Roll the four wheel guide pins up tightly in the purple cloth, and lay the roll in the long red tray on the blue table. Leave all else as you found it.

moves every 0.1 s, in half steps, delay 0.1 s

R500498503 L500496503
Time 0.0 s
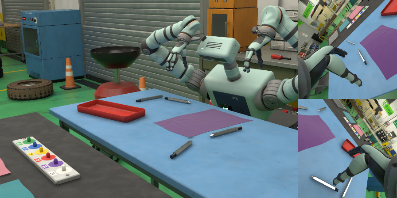C515 R530581689500600500427500432081t513490603i518589604m503590605e500564755 L594568610500600500574500568081t513510603i518411604m503410605e663575612

R503488505e505488510 L503486505
R506470508499500502500e518460525 L508468509499500502500e505476504
R508452509497500503500e524440533 L509452511497500503500e511456509
R506446508e524436531 L508446509e511446512
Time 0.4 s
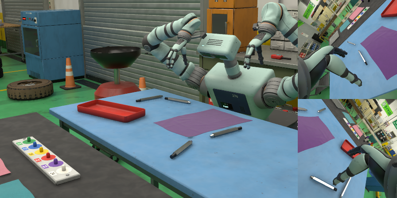C515 R531576689499600500427499432081t513490603i518589604m503590605e502560758 L595564610499600500574501568081t513510603i518411604m503410605e664573613

R500450503e520442522 L502448504e505446510
R494462498e513450516 L494460498e502452507
R492478494500500497500e507458511 L491478495501500498500e509460505
R494494495e500478506 L492494494501500498500
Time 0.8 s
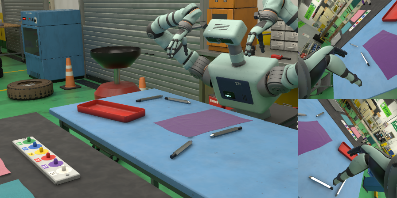C515 R531567689499600500427499432081t513490603i518589604m503590605e507546764 L595554611499600500574501568081t513510603i518411604m503410605e666561615

R497502500501500498500 L497502497
R497500500 L500500500500500500500
hold
hold
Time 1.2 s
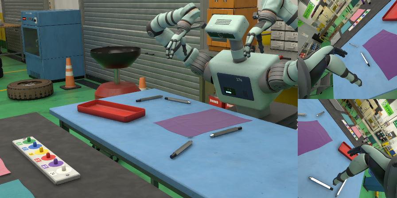C515 R530567688500600501427501432081t513490603i518589604m503590605e507543765 L594555609500600500574500568081t513510603i518411604m503410605e667558616

hold
B507502494
B520506484
B533509474
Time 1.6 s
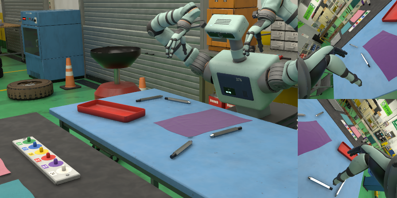C515 R528566689500600500425500434081t513490603i518589604m503590605e505543764 L590553609499600500575501566081t513510603i518411604m503410605e662558611

B543511467
B547513464
B544512466
B535509472
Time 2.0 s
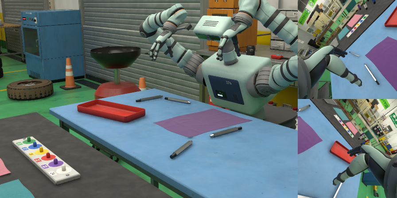C515 R511568681501600501419501441081t513490603i518589604m503590605e499543761 L565555595500600501581499559081t513510603i518411604m503410605e643558596

B522506482
hold
hold
hold
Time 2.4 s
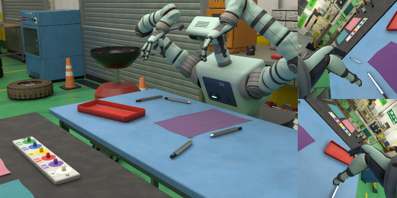C515 R506566681500600500417500444081t513490603i518589604m503590605e495542760 L556554593500600500583500555081t513510603i518411604m503410605e630558587

hold
hold
hold
hold
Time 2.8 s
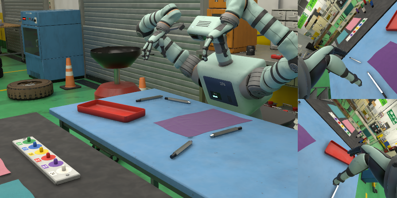C515 R505567680501600501417501444081t513490603i518589604m503590605e495543759 L556555592500600500583500555081t513510603i518411604m503410605e629558587

hold
hold
hold
hold
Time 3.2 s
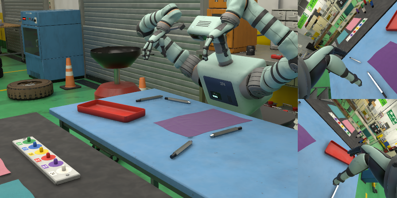C515 R505567681500600500417500444081t513490603i518589604m503590605e495543759 L556554593500600500583500555081t513510603i518411604m503410605e629558587

R502500501500500497500
R507502501500498494500
R514506499498494490500
R520510498496494483500e492510504
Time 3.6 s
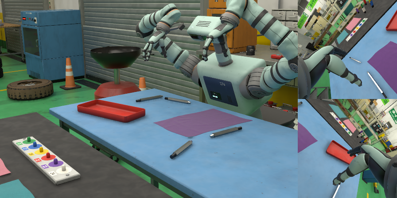C515 R506568680503600500418503443081t513490603i518589604m503590605e494543759 L556554593500600500583500555081t513510603i518411604m503410605e629558587

R524512497495492475500e492512506
R531512495493490468500e488518505
R539512494493490462500e485522506
R546510495491492455500e484524510
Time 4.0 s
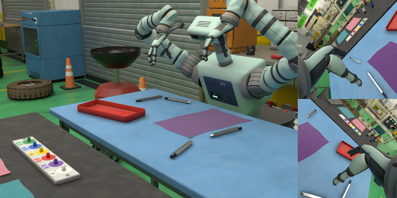C515 R513571679524597497424517438081t513490603i518589604m503590605e492546760 L556554593500600500583500555081t513510603i518411604m503410605e629558587

R554502495489492448500e483528511
R559492495485494440500e483530511
R562482495484496432500e483532514
R564466496485500425500e483534517
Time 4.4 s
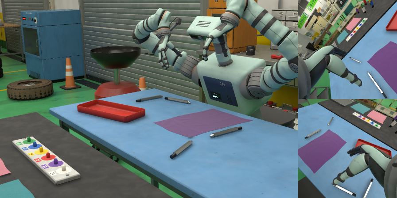C515 R527571677561579491439540431081t513490603i518589604m503590605e489551763 L556554593500600500583500555081t513510603i518411604m503410605e629558587

R558448497484504416500e483538517
R547428497485510409500e483540520
R528412498489514402500e486538522
R505400497491520396500e489538525
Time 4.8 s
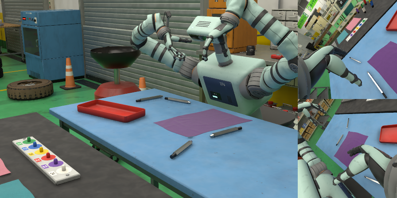C515 R539556675595525482470563428081t513490603i518589604m503590605e486558767 L556554593500600500583500555081t513510603i518411604m503410605e629558587

R477394493495526391500e490542528
R445394493500528385500e492540528
R413406492506530382500e495538530
R386426490513534380500
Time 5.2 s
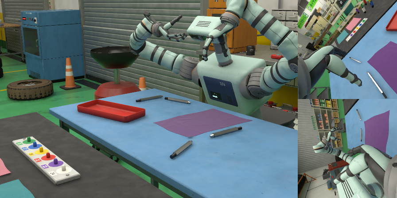C515 R527529672570440460519569430081t513490603i518589604m503590605e484567775 L556554593500600500583500555081t513510603i518411604m503410605e629558587

R365454493517534378500
R349488496522534377500
R345524497527536379500
R354558505530534381500
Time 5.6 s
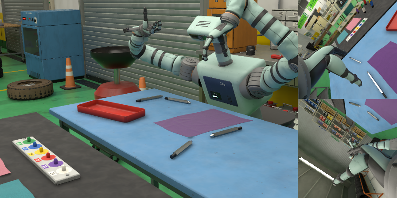C515 R497524670497420440553549431081t513490603i518589604m503590605e485573780 L556554593500600500583500555081t513510603i518411604m503410605e629558587

R371590514534532382500e511518530
R394614523539530386500e511518527
R422632531542528391500e511516525
R452640538542524397500e512512523
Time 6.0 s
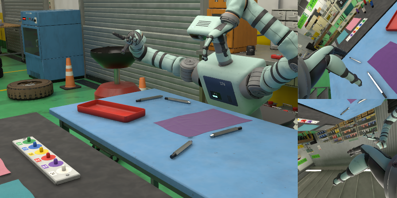C515 R468548673430473433565516426081t513490603i518589604m503590605e488577787 L556554593500600500583500555081t513510603i518411604m503410605e629558587

R483638545544522404500e512508520
R510628553545518410500e510508516
R530616557544514417500e510506516
R546600560543510424500e508506512
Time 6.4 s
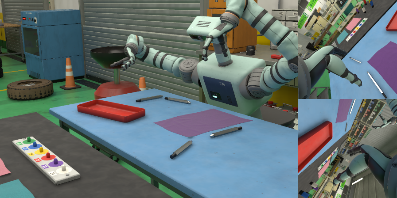C515 R465581684428547449557497418081t513490603i518589604m503590605e491578793 L556554593500600500583500555081t513510603i518411604m503410605e629558587

R556584561541508430500e508502509
R559566557540506437500e505502507
R561550554536502444500e502504504
R561536552533500452500e500508503
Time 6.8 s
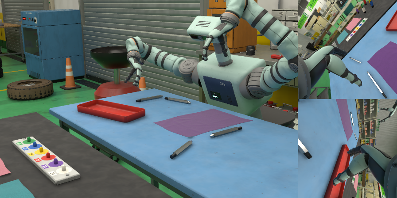C515 R478600697461588473550496414081t513490603i518589604m503590605e495577797 L556554593500600500583500555081t513510603i518411604m503410605e629558587

R555524546528498458500
R547516540524498465500
R540508534520498473500
R532504527517498477500
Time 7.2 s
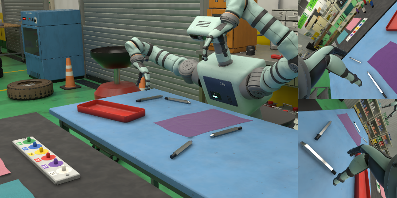C515 R490606708489599493550499414081t513490603i518589604m503590605e497576799 L556554593500600500583500555081t513510603i518411604m503410605e629558587

R524502521511498483500
R515500513506498490500e493512496
hold
hold
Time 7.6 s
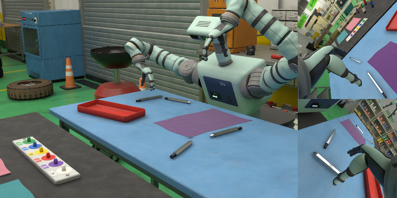C515 R495607711500600500552500414081t513490603i518589604m503590605e497576800 L556554593500600500583500555081t513510603i518411604m503410605e629558587

hold
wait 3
R503496503
R505494504
hold
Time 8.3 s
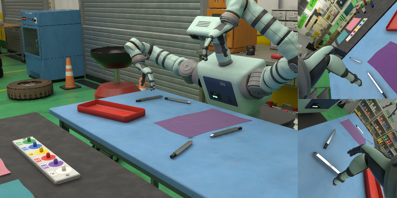C515 R495606711500600500552500414081t513490603i518589604m503590605e497577800 L556554593500600500583500555081t513510603i518411604m503410605e629558587

hold
hold
R500498503t500503501i500497501m500497500 L490514487500510500500t500497501i500503501m500503500
Rt500509501i500491501m500491500 L475534471500522500500t500492501i500509501m500509500
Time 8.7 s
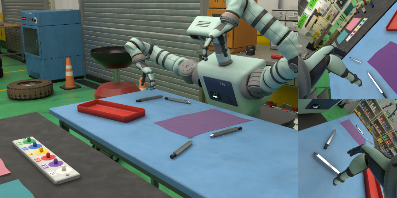C515 R495606712500600500552500414081t513490603i518589604m503590605e498576800 L556555592500600500584500554081t513510603i518411604m503411605e629558587

Rt500512501i500489501m500488500 L467546462500530500500t500488501i500511501m500512500
Rt500512500i500488500m500488500 L464550456499532502500t500488500i500512500m500512500
R502498501t500511500i500489500m500488500 L462550455499534502500t500489500i500510500m500512500
Rt500511500i500489500m500488500 L462552455500534500500t500489500i500511500m500512500
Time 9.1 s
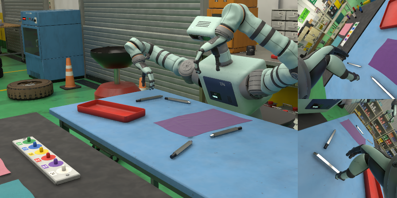C515 R495606712500600500552500414057t513504605i518573606m503574605e498576800 L546567582500600500595500530057t513496605i518426606m503426605e629565584

Rt500513500i500489500m500488500 L462552455500534500500t500487500i500511500m500512500
Rt500504500i500499500m500499500 L462552455499534502500t500499500i500501500m500501500
Rt501515498i500492499m500496499 L461552456499534502500t500490499i500505499m500503499
Rt500502500i500495500m500495500 L462552455500532500500t500499500i500503500m500503500
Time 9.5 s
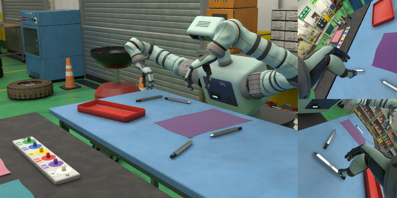C515 R495606712500600500552500414037t513516604i518565605m503566605e498576800 L537579571500600500600500504040t513487605i518434605m503434605e624570581

Rt500502500m500495500 L461554456500532500500t500496500i500505500m500505500
Rt500504500i500496500m500499500 L461552456499534502500t500496500i500503500m500501500
Rt499500500i500500499m500499500 L461550456499534502500t501481496i500512498m500505499e440524494
Rt500499500i500501500 L461552456499534502500t500497500i500503500m500501500
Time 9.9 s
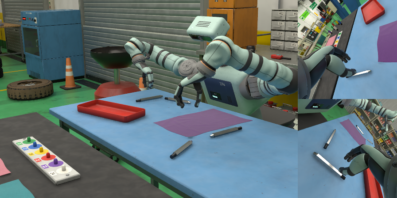C515 R495606712500600500552500414028t513520604i518559605m504562605e498576800 L529590562500600501598500482030t513481604i518439605m504438605e616575579

L462552458499534502500t500504500i500498500
L462552458497532500500m500499501
L465544460497528500500
L472536468497524500500
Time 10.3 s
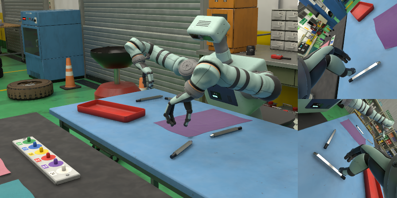C515 R495606712500600500552500414030t513518604i518561605m504561605e498576800 L521602552500600501591500458029t513481604i518440605m503439605e599580580

L486518486497514500500
L497502500
hold
hold
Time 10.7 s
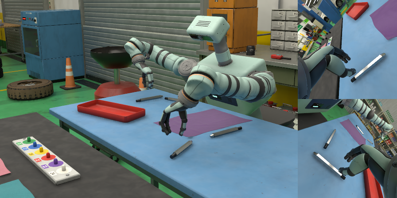C515 R495606712500600500552500414030t513518604i518561605m504561605e498576800 L517606549500600500586500450030t513482604i518440605m503439606e587581583

hold
hold
L503496505
L505494507
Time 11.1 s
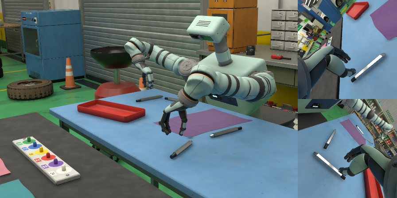C515 R495606712500600500552500414030t513518604i518561605m504561605e498576800 L517606549500600500587500450030t513482604i518440605m503439606e587581583

L506494505
hold
hold
R508524509503500500500 L514522512500502497500
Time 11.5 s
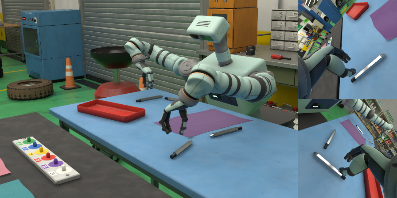C515 R495606712500600500552500414030t513518604i518561605m504561605e498576800 L518606549500600500587500450030t513482604i518440605m503439606e588581583

R516548516506500502500 L526546519497502495500
R515550513 L526548516
R511542509 L519544511500500497500
R505538507502500501500 L509540508
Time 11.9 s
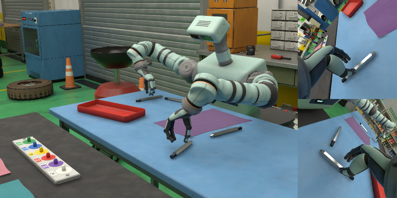C515 R498617714499600503552503414030t513518604i518561605m504561605e502573802 L522616552503600498586496449030t513482604i518440605m503439606e598587579

R502534504 L502534504
R500520503 L502520501
hold
hold
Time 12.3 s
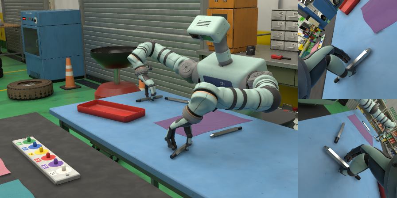C515 R497621714499600503552503414030t513518604i518560605m504561605e501573802 L522621552503600498586497449030t513482604i518439605m503439605e599590578

hold
Rt500502500i500498500m500498500 L502502501t500498500i500502500m500503500
R500504503t500505500i500495500m500495500 L502504501t500496500i500504500m500505500
hold
Rt500504500m500495500 Lt500501500i500504500m500505500
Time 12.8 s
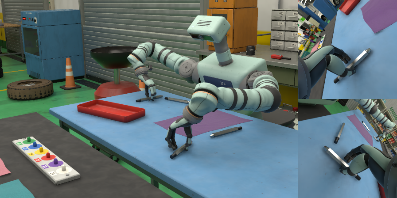C515 R498621714499600503551503414025t513521604i517560605m504558605e501574802 L522621552503600499586497449026t513480604i518441605m503443605e599590578

Rt500504500i500494500m500495500 L503504500498500499500i500504500m500505500
Rt500499500m500495500 Lm500505500
Ri500493500m500495500 L503504500i500505500m500505500
Ri500492499m500495500 Lm500505500
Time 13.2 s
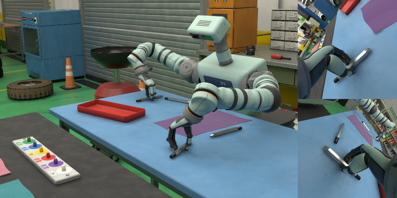C515 R498621714499600502551503414020t513523605i517559606m504552605e501574802 L522621552502600499586497449024t513481604i518441605m503448605e599590578

Ri500491499m500495500 Li500505500m500505500
Ri500491499m500501500 Li500506500m500505500
Ri500493500m500502500 Li500506500m500505500
Ri500493500 Li500507500m500500499
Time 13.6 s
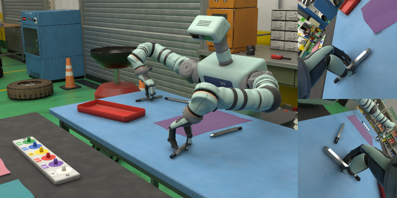C515 R498621714499600502551503414017t513521604i517552606m504550606e501574802 L522621553502600499586498449019t513481604i518445606m503454606e599590578

Ri500492499 Li500508499
Ri500490499 Li500509499m500498500
Rt500509498i500491497m500496499 Li500509499
Rt502523493i499485493m500492497 Li500507499
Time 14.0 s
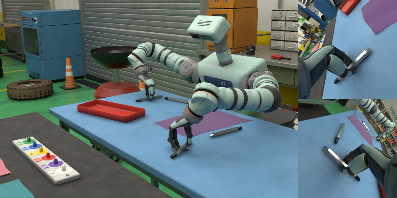C515 R498621714499600503551503414015t513521604i518547607m504550606e501574802 L522621553502600499586497449017t513482604i518452606m503453605e599590578

Rt504534485i498477487m500489494 Lt500498500i500504499m500501499
Rt504534484i498477487m501490495 Lt501485497i499509496m500505498
Rt504534483 Lt503472491i498516492m501509496
Ri498478488 Lt504465485i498521488m501511495
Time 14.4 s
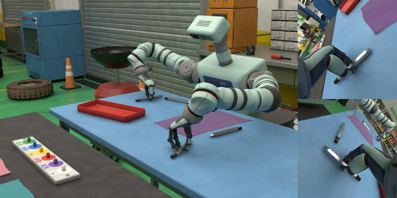C515 R497622714498600503551503414008t513524604i518545605m504546604e501574802 L522621552503600498586497449010t513479604i518456605m504455604e599590578

Rt504534483
R503500503m499491496 L502498501t504465485i496521489m500511495
R503476503 L502474501
R502448501 L502446504t504466484i498521488
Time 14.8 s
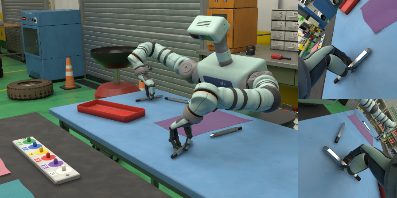C515 R497621714498600503552504414008t513525604i518545605m504547604e501573802 L522621552503600498586496449009t513478604i518457605m505456604e599590578

R502430501500506500500 L507428514500494500500
R500428500499514502500 L513426524499486502500
R497450497499522502500 L521446544499478502500
R492474494498530499500 L526468559502468501500
